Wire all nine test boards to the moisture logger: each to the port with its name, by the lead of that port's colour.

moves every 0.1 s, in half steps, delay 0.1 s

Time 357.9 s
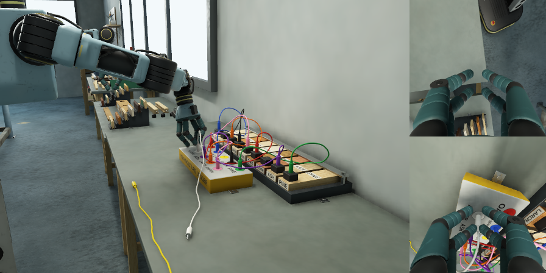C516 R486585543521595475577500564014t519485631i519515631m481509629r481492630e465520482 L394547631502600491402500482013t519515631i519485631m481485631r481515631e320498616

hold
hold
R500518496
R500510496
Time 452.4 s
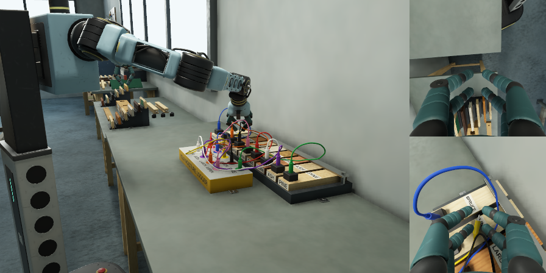C516 R530581585508581558599500486016t519484631i519516631m481516631r481485631e488520488 L399547673502600491403500474014t519515631i519485631m481485631r481515631e325497653

hold
R498508502494498501500
R496518504488496501500e505498531
R495522506486494503500
R496520504486494501500
R498514502490496501500
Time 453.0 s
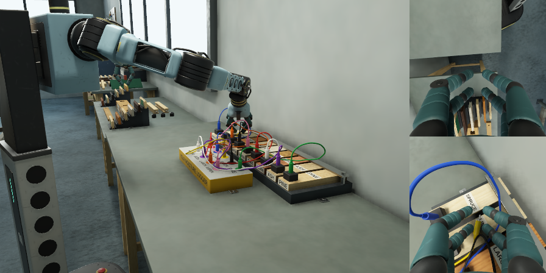C516 R530583586507584554599500487016t519484631i519516631m481516631r481485631e489519491 L399547673502600492403500474014t519515631i519485631m481485631r481515631e325497653

R498508500
R498504500496500500500
hold
Rr500499500
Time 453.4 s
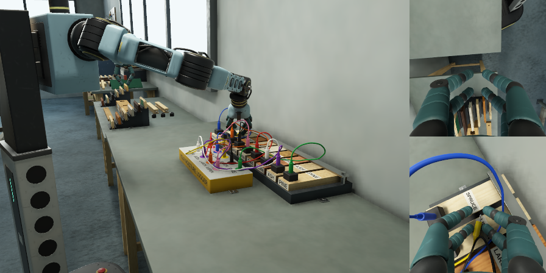C516 R530585586505586550599500489016t519484631i519516631m481516631r481485631e489520494 L399547673502600491403500474014t519515631i519485631m481485631r481515631e325497653

hold
hold
Rt500505500i500495500m500495500r500504500
hold
Rt500505500i500495500m500495500r500505500
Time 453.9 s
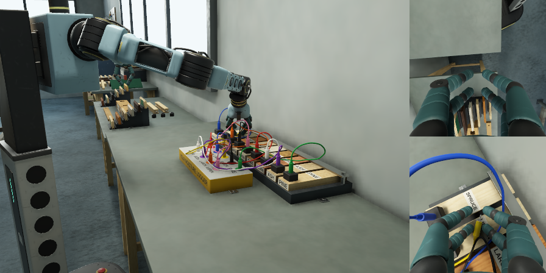C516 R530585586506587549599500489015t519485631i519516631m481515631r481485631e489519494 L399547673502600491403500474014t519515631i519485631m481485631r481515631e325497653

Rt500505500i500495500m500495500r500505500
Rt500505500i500495500m500499500r500500499
Rt500505500i500495500r500499500
R498502498t500505500i500495500
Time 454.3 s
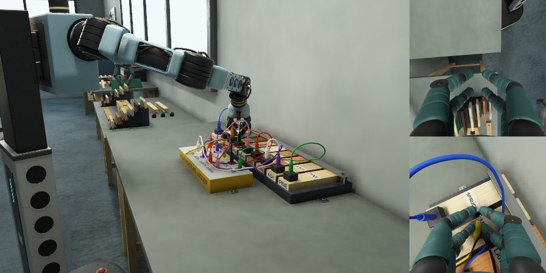C516 R530585586506587549599500489002t519491631i519510631m481513632r481488631e489519494 L399547673502600491403500474014t519515631i519485631m481485631r481515631e325497653

Rt500501499i500498499m500495498r500504499
Rt500504497i500493496m500490496r500510496
Rt500502498i500496497m500493498r500507498
Rt500502499r500506498
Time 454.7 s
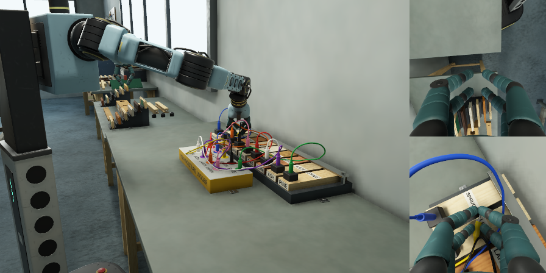C516 R529585586506587549599500489000t519494631i519507631m481511631r481488631e489519494 L399547673502600491403500474014t519515631i519485631m481485631r481515631e325497653

hold
Ri500497499
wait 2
R496500500502492500500
R494500503500482500500
R489500509498470500500
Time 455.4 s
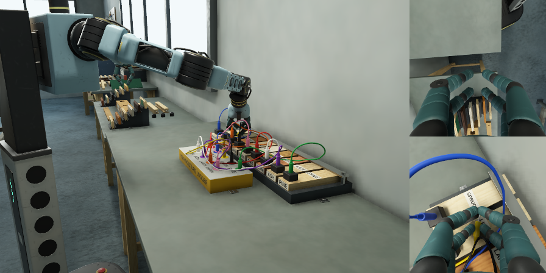C516 R529585586505587550600500491000t519494630i519507630m481511631r481488631e489520494 L399547673502600491403500474014t519515631i519485631m481485631r481515631e325497653

R485500515496462500500
R480500520494456499500
R480502520492454499500
R482502516492458499500
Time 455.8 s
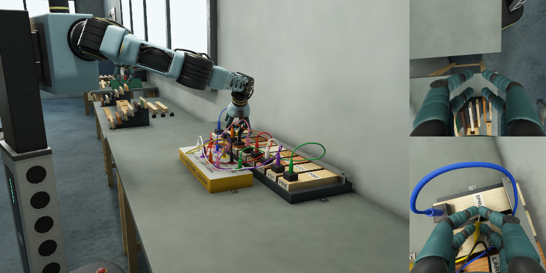C516 R527585589494588547599500514000t519494630i519507630m481511631r481488631e489520499 L399547673502600492403500474014t519515631i519485631m481485631r481515631e325497653

R485504511494464499500
R489508505496476500500
R494510501
R498512500
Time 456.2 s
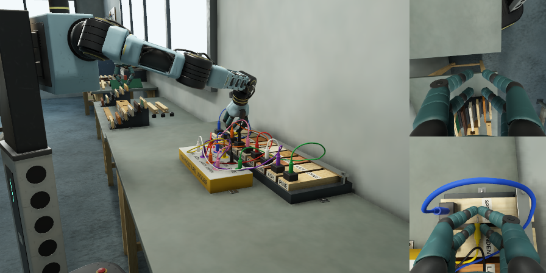C516 R524586591485590542594500533000t519494630i519507630m481511631r481488631e488520507 L399547673502600491403500474014t519515631i519485631m481485631r481515631e325497653

R498512500
R498512500500500500500
hold
hold
R498508498m500495498
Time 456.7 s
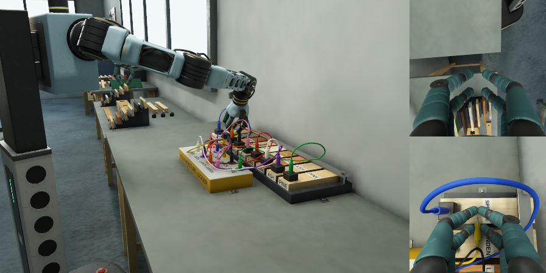C516 R524586591485590541594500534000t519494630i519507630m481511631r481488631e488521508 L399547673502600491403500474014t519515631i519485631m481485631r481515631e325497653

R498506498t500499500i500500499m500497499r500503499
Rt500494500i500505500m500502500r500499500
Rt500490500i500509500m500505500r500496500
Rt500491501i500509501m500506501r500496501
R498504500i500506501m500506501r500495501
Rm500506501r500495501
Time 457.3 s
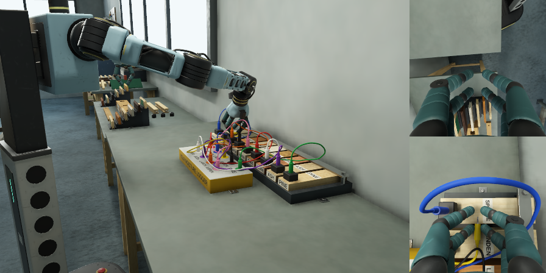C516 R524587591485590541594500534012t519486631i519514631m481513630r481487630e488521508 L399547673502600491403500474014t519515631i519485631m481485631r481515631e325497653

Rm500506501r500494501
Rm500506502r500494502
Rm500506502r500494502
Rm500506502r500494502
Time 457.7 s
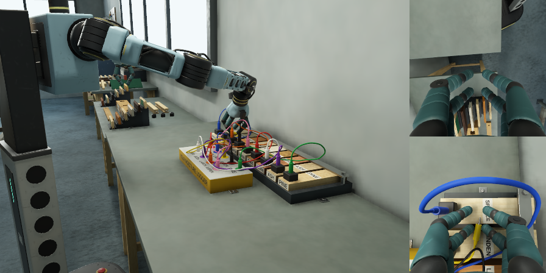C516 R524587591485590541594500534017t519484631i519516631m481515630r481485630e488521508 L399547673502600491403500474014t519515631i519485631m481485631r481515631e325497653

Rm500506502r500494502
Rm500506502r500494502
Rr500494502
Rm500506502
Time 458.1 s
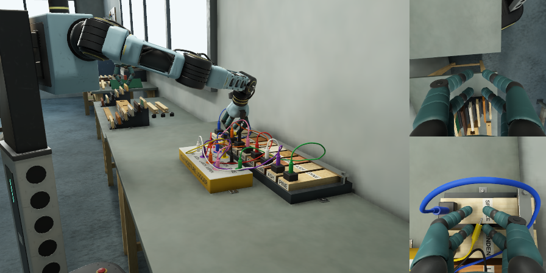C516 R524587591485590541594500534017t519484631i519516631m481516630r481484630e488521508 L399547673502600491403500474014t519515631i519485631m481485631r481515631e325497653

Rr500494502
hold
Rt500506500i500495500m500499502r500501502
Rm500497501r500503501
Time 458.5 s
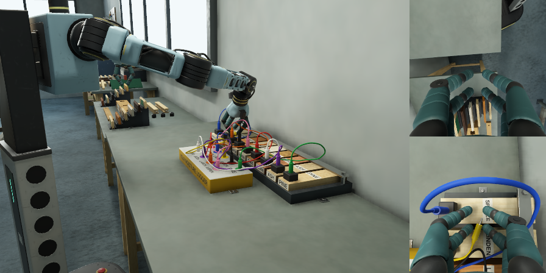C516 R524586591485590541594500534017t519484631i519516631m481516631r481484631e488521508 L399547673502600491403500474014t519515631i519485631m481485631r481515631e325497653

R498504500t500506500i500495500m500496501r500504501
Rt500506500i500495500m500494500r500506500
Rt500506500i500495500m500493500r500507500
Rt500506500i500495500m500493499r500507499
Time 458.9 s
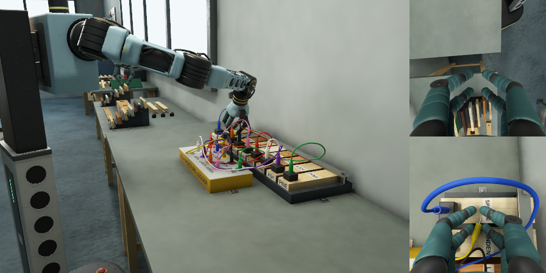C516 R524586591485590541594500534003t519491632i519510631m481514632r481486632e488521508 L399547673502600492403500474014t519515631i519485631m481485631r481515631e325497653

Ri500495500m500498499r500502499
Rt500503498i500496498m500493497r500507497
Ri500495498m500492497r500508497
Ri500496497
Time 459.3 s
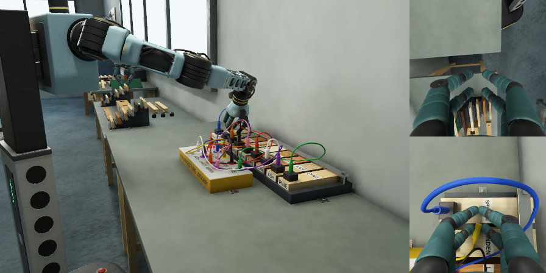C516 R524586591485590541594500534000t519495631i519508632m481513632r481487632e488521508 L399547673502600491403500474014t519515631i519485631m481485631r481515631e325497653

hold
Rr500507498
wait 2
R498500500
R498494500
R498488500
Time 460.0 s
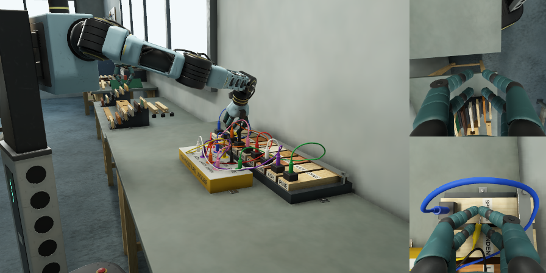C516 R524586591485590541594500534000t519495631i519508630m481513632r481488632e488521508 L399547673502600491403500474014t519515631i519485631m481485631r481515631e325497653

R498482500
R498478498
R498476496
hold
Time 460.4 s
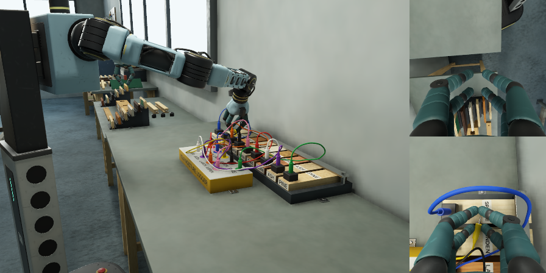C516 R524584591485590541594500534000t519495631i519508630m481513632r481488632e488520507 L399547673502600491403500474014t519515631i519485631m481485631r481515631e325497653

hold
R498496498
hold
R498498498t500502499
hold
